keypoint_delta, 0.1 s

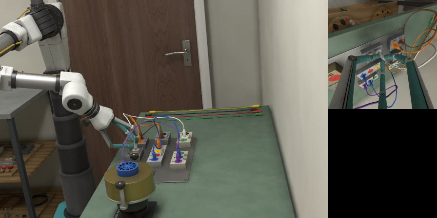R -177 605 1492, 53 76 37, 58 -65 49, 12, tips 0 -15 199, 10 7 198, -8 6 198. Base. Camera 664, -3 31 95, 99 11 0

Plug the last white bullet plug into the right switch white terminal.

R506502489496492519479507510i492497498m508498497 B500500500
